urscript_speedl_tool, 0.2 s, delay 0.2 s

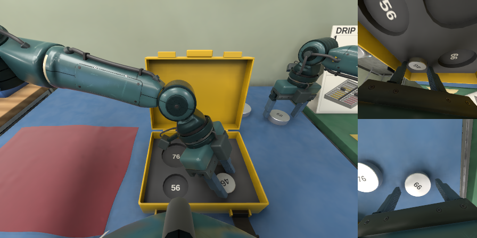R 358 333 400, 1 100 0, 100 -1 0, 90. L 102 317 153, 50 82 -29, 50 0 87, 52. Base. Head 0 42. Camera 1183, 0 67 74, 100 0 0

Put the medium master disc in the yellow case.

speedl(in_tool([0.001, 0.002, 0.000, 0.00, 0.00, 0.00]), a=5) # right
rq_move(46) # right
speedl(in_tool([0.000, 0.000, 0.000, 0.00, 0.00, 0.00]), a=5) # left
rq_move(135) # left
set_base([0.000, 0.000, 0.00])
set_head([0.00, 0.00])
